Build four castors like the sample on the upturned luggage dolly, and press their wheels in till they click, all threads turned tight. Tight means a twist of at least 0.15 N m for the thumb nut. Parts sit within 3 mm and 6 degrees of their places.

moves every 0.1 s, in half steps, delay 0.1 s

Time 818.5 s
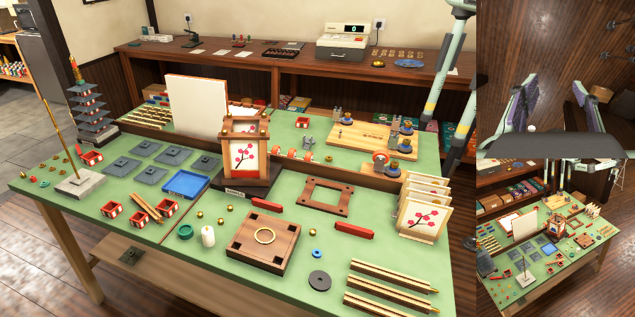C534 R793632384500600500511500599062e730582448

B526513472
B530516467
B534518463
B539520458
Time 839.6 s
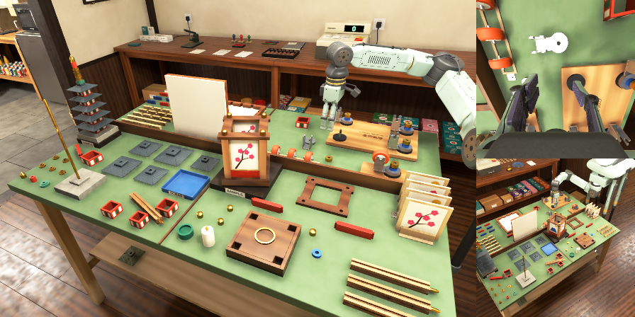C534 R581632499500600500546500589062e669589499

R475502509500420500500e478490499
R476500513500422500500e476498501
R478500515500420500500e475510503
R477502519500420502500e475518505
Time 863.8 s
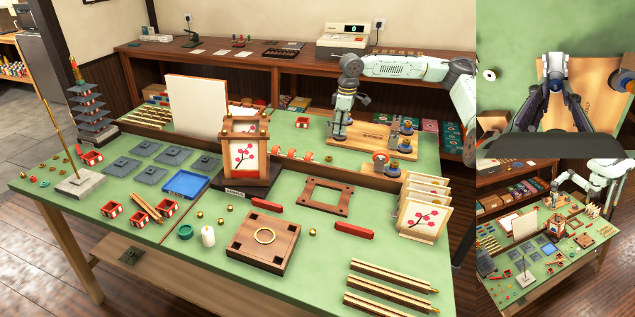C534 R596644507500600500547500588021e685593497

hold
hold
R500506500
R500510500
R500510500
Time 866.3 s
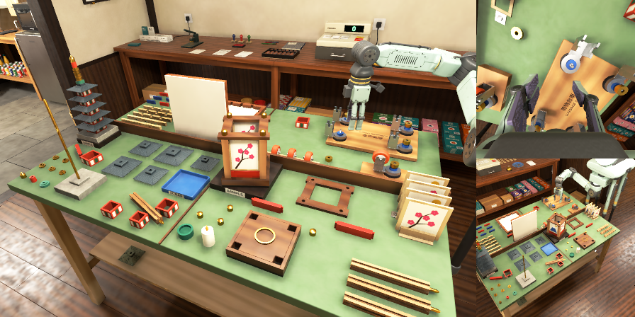C534 R602631496500600501497499600061e690589495

R514502453498418500500e515504496
R506500456498418500500e506496497
R501502460500418500500e498498500
R495502465500418500500e489508507
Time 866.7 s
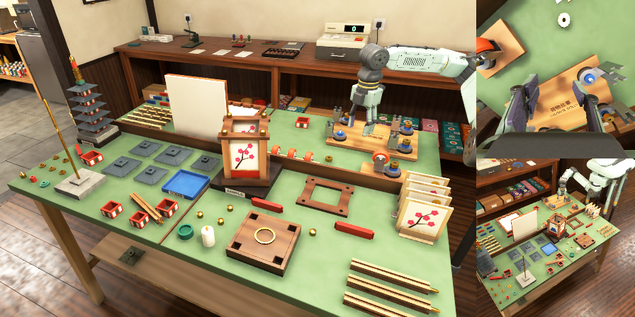C534 R605632486500600500442500581061e693588493

R490502468498418500500e486492502
R481500473498418500500e477492505
R475500474500418500500e468506512
R468502480500416500500e460510515
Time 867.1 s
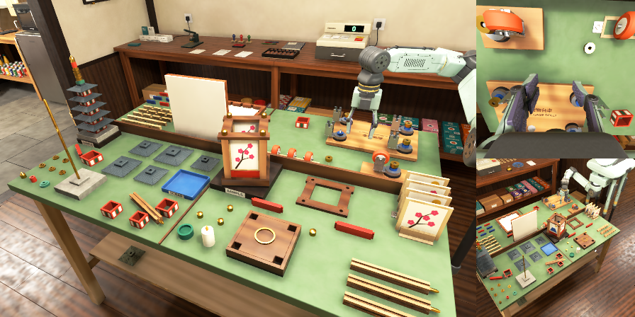C534 R602632480500600500406500535061e691587494

R464502485500418500500e460490509
R455502488500418500500e452496512
R451500491500420500500e443512517
R444502495500418500500e435522518
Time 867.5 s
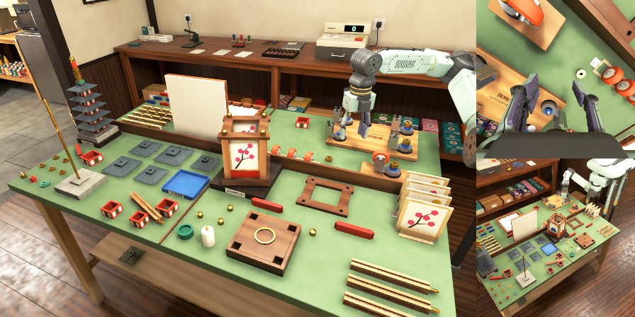C534 R594632477500600500403500476061e682587497

R440504498500420500500e441492506
R439510502500428500500e445488503
R443518504500436502500e449506505
R461530503500458502500
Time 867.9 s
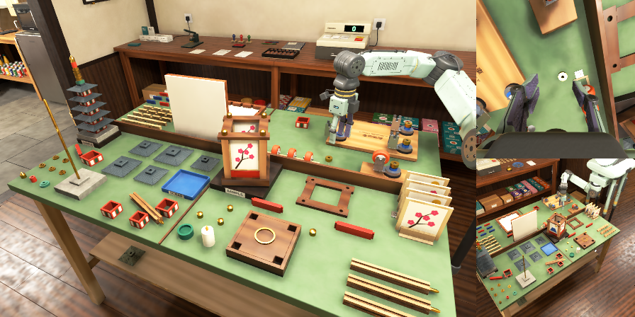C534 R583633476501600500425501433061e669588499

R482536502500480502500
R496524499
R500510500502498500500
hold
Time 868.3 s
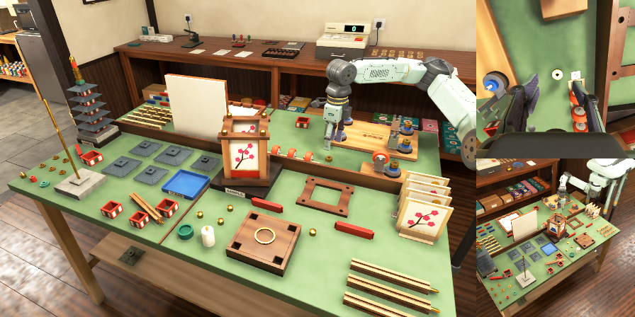C534 R578639477500600500440500420062e664592500

R500500500500500500500
hold
hold
R500500500500500500474
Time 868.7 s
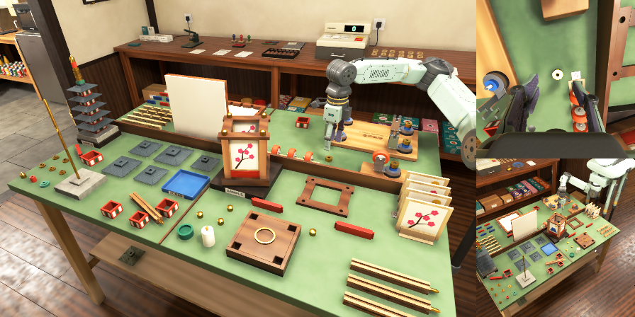C534 R578639477500600500441500420061e664592500

hold
hold
hold
hold
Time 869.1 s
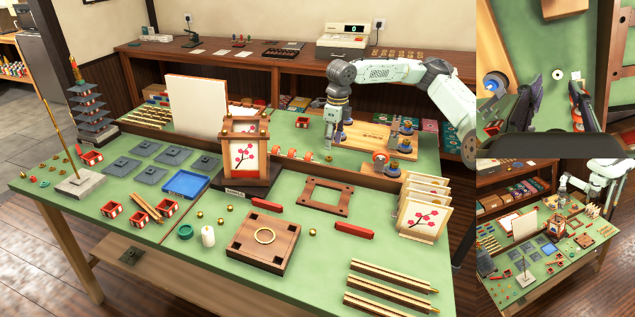C534 R578639477500600500441500420043e664592500

hold
R500510498
R499530494
R497548492e499518504
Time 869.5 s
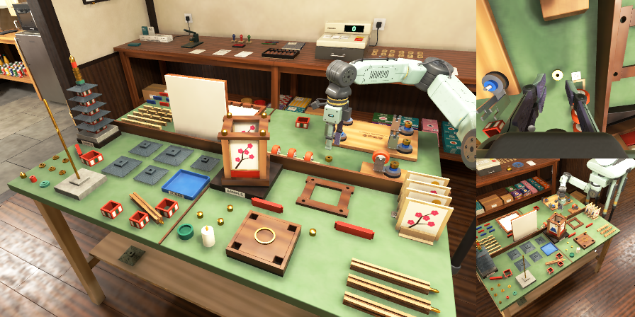C534 R578641477500600500441500420036e664593500

R499558496e501522504
R500550500e503524504
R500538500e503522504
R500524500e504512503
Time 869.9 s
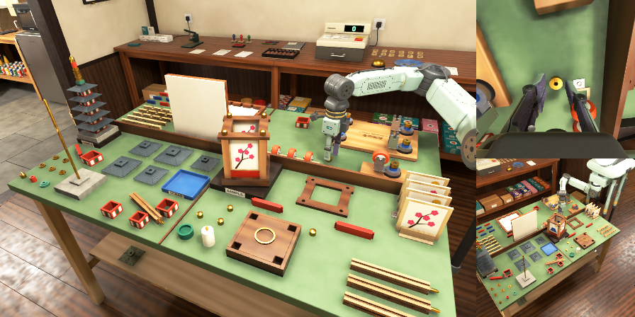C534 R578652476500600500441500420035e664597501

hold
hold
hold
hold
R500500500500500500482
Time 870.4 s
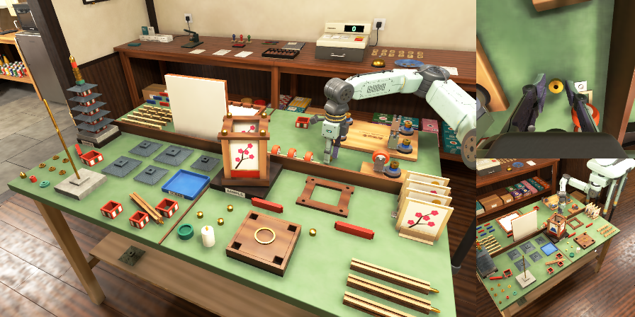C534 R578654476500600500441500420035e664599501

hold
hold
hold
hold
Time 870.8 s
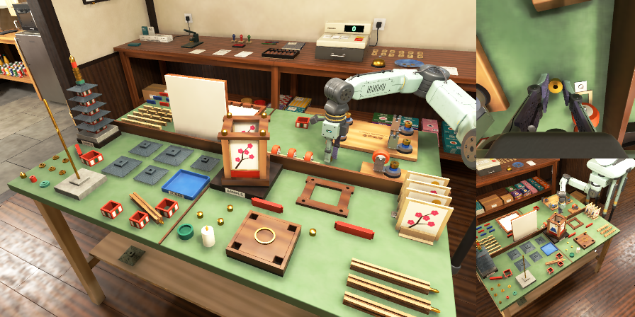C534 R578654476500600500441500420024e664599501

hold
hold
R500500500500500500490
R500496500
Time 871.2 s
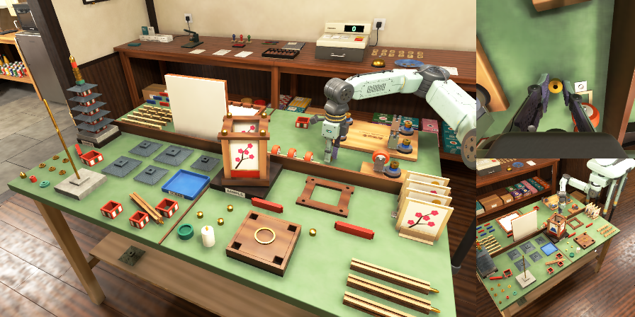C534 R578654476500600500441500420023e664599501

R500478500
R500456500
R500428500e499464494
R502410502e499456492
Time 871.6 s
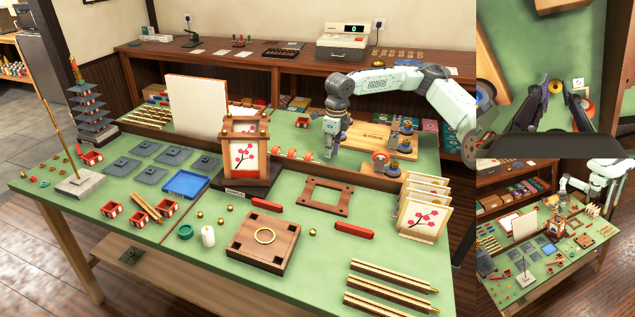C534 R578648476500600500441500420023e664597501

R508410513500494500500e507458491
R518426531500488500500e519472492
R535450555498482500500e544472490
R547468575498474500500e560474488
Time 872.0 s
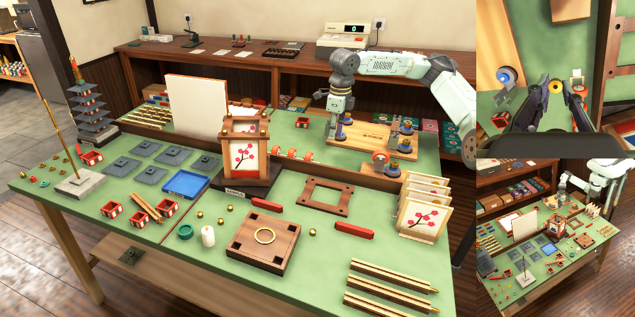C534 R580630480499600500445500416023e666589499

R555480586500470500500e562492490
R555486588502470500500e553512495
R551494584502472500500e547520496
R547502573500476498500e539520497
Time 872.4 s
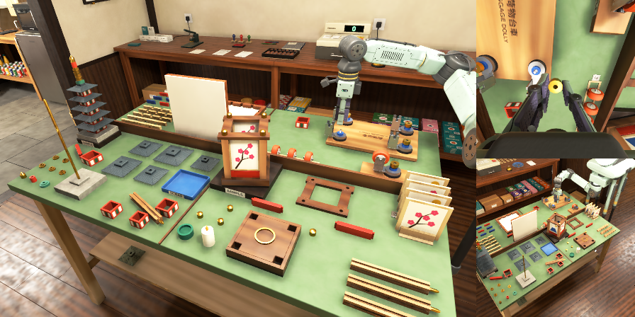C534 R591626498499600499464499407023e678588498

R530516546500484498500e524518499
R515526524502490498500
R503520508502496500500
hold
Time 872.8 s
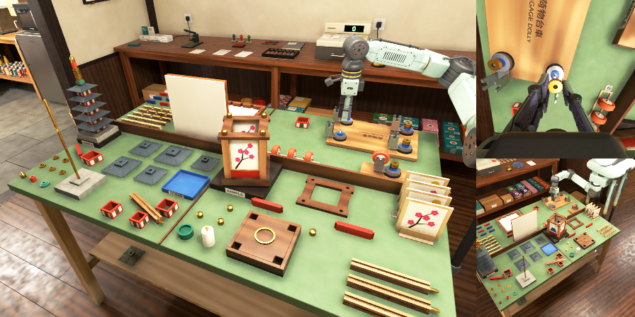C534 R597630507500600500474500403023e684592497

hold
hold
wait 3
R498516502
R496532501
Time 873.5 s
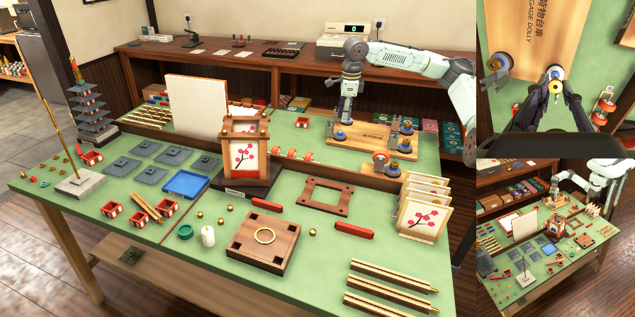C534 R597630507500600500474500403023e684592498

R494536501
R496528499
R500524500e502506500
R502522500
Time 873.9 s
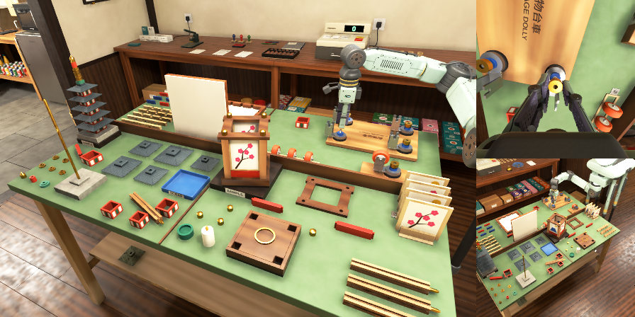C534 R596637507500600500474500403023e684596498

R500518500
R500516500
R500510500
R500504500
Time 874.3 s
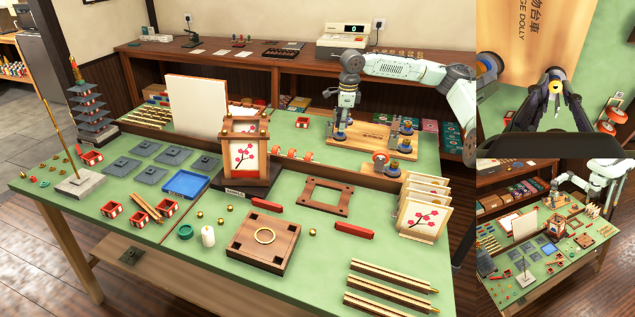C534 R596641507500600500474500403023e684598498

hold
hold
R500502500500548498500e500488498
R500502500500600498500
R500502500500622500500e503474494
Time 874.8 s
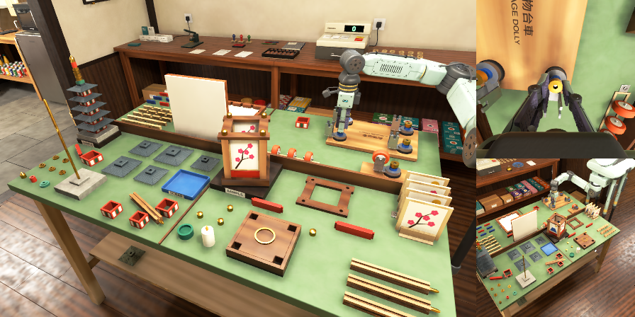C534 R596641507500600500453500412023e684597498

R500502500500624500500e505468493
R500502500500624500500
R500502500500626500500e501470492
R500502502500626500500e501464490
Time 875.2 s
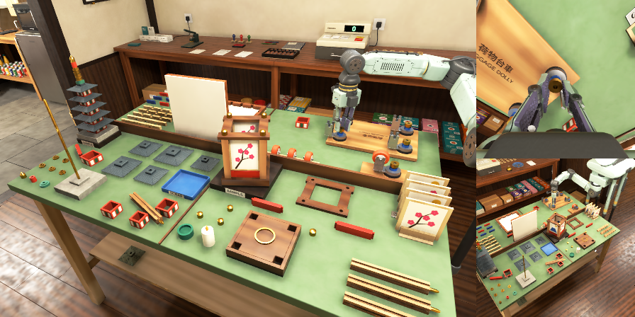C534 R596641507500600500402500482023e685592497

R500500502500626500500
R500500502500624500500e499466490
R502500502500626500500e500464488
R502500502500626500500e501484494
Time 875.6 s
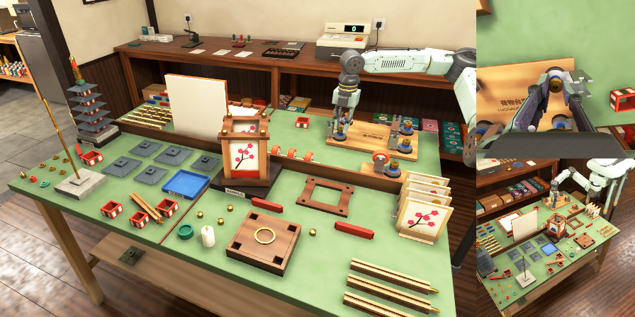C534 R596641507500600500424500565023e685585495

R502500502500624500500
R502500500500624500500e500500500
R502500500500626500500e500506502
R502500500498626500500
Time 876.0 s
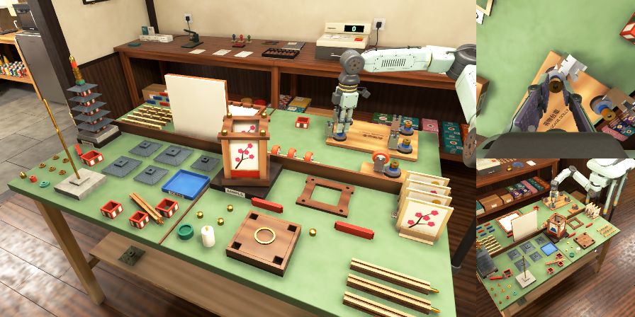C534 R596641507500600501504499600023e685582494

R502500500500618500500e502508502
R502500500500574500500
R502500500500530500500
hold
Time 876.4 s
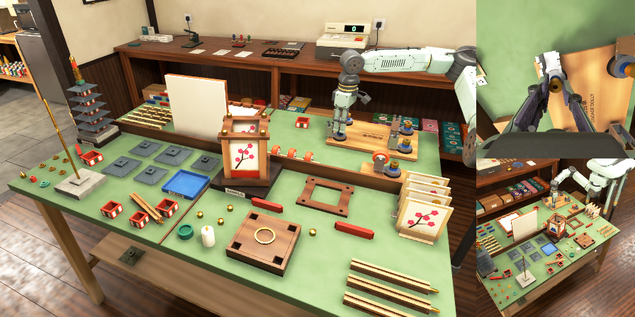C534 R596641507500600500564500577023e685583495

hold
R502500500500450500510
R502500500500400500506e501534510
R502500500500374500500e496536512
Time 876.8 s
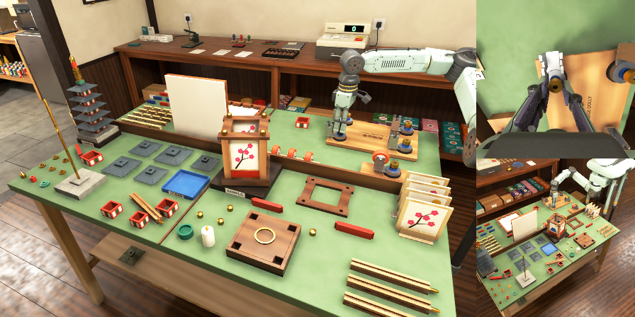C534 R596641507500600500548500588026e685585495

R498500500500372500500
R498500498500374500500e495530509
R500502500500374500500
R500500500500374500500e497524506
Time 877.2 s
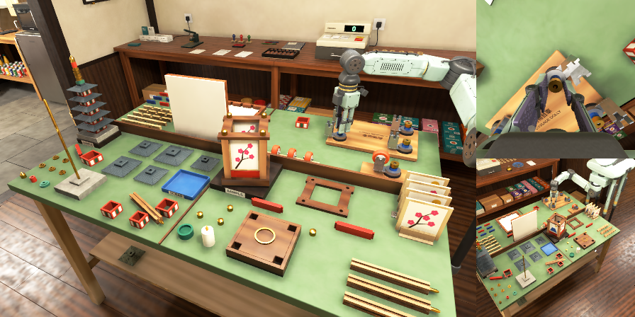C534 R596641507500600500460500592029e685592497

R500500500500374500500
R500500500502374500500e498508502
R500500500500376500500e500490498
R500500500500376500500e498496500
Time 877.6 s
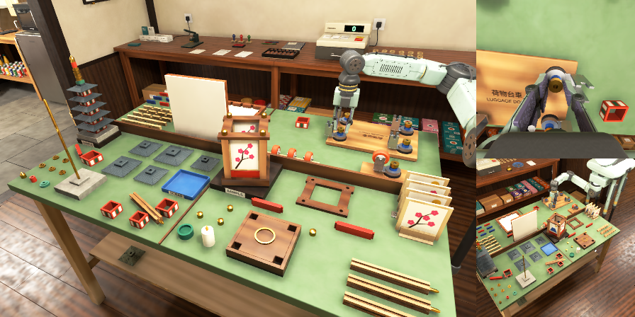C534 R596641507500600500403500526029e685597498

R500500498500376500500e496514503
R500502500500376500500e502494498
R500500500500374500500e500490498
R500498500500374500500e502502500
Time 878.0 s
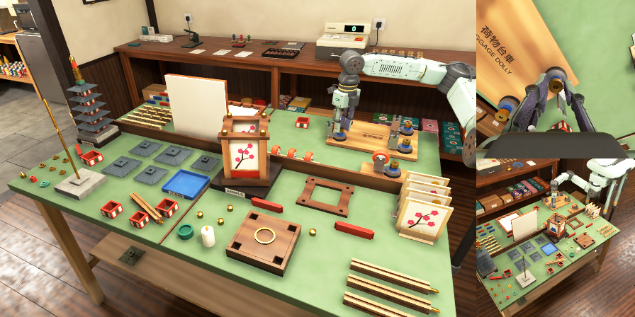C534 R596641507500600500419500441029e684596498

R500500500500382500500
R500500500500422500500
R500500500
hold
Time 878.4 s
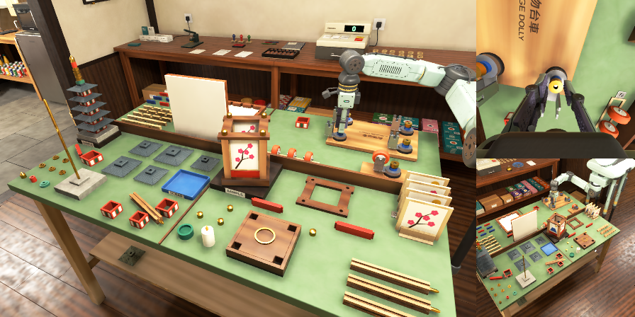C534 R596641507500600500474500403029e684599499

hold
R500500500500550500491e504484497
R500500500500600500500
R500500500500624500500e507472493
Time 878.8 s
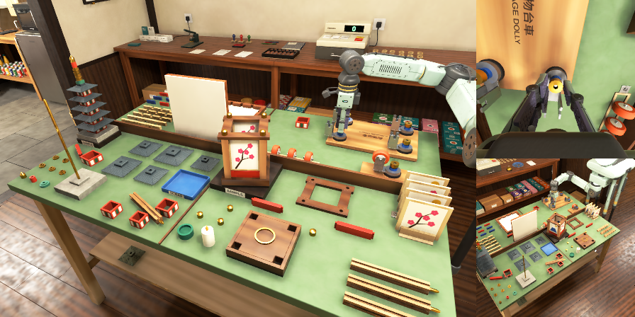C534 R596641507500600500454500411025e684598499

R500500502500626500500
R500500502500624500500e505470493
R500500502500624500495
R502500502500626500500e503464490
